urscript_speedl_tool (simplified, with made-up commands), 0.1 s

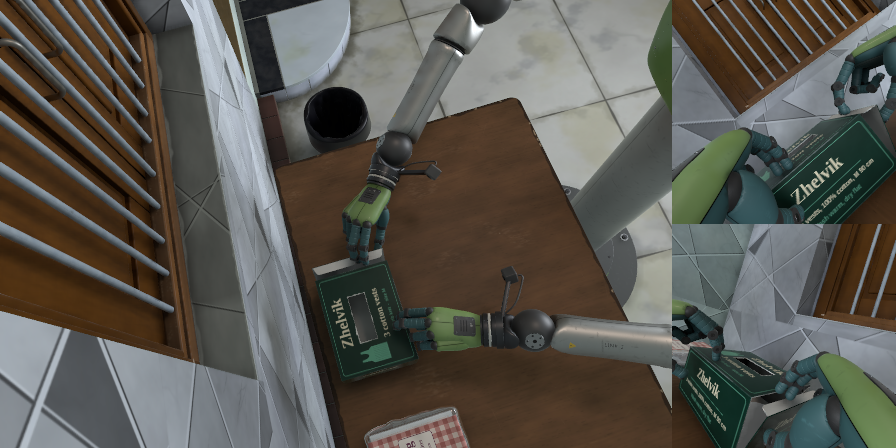R -27 1018 311, -7 69 -72, -55 -63 -56, 40, tips 15 19 125, 24 74 125, 6 74 125, -10 40 66, -21 39 60. L 49 1018 166, -68 74 3, 74 68 -4, 40, tips 15 -19 125, 24 -74 125, 6 -75 126, -10 -40 66, -21 -39 60. Camera 1099, -9 93 35, 100 9 0

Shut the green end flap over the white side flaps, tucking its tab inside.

right: speedl(in_tool([0.024, 0.009, 0.017, 0.00, 0.15, 0.15]), a=5)
right: rq_move(150)
right: set_thumb([0.000, 0.000, 0.000])
right: set_index([0.000, 0.000, 0.000])
right: set_middle([0.000, 0.000, 0.000])
right: set_ring([0.000, 0.000, 0.000])
right: set_little([0.000, 0.000, 0.000])
left: speedl(in_tool([0.000, 0.000, 0.000, 0.00, 0.00, 0.00]), a=5)
left: rq_move(187)
left: set_thumb([0.000, 0.000, 0.000])
left: set_index([0.000, 0.000, 0.000])
left: set_middle([0.000, 0.000, 0.000])
left: set_ring([0.000, 0.000, 0.000])
left: set_little([0.000, 0.000, 0.000])
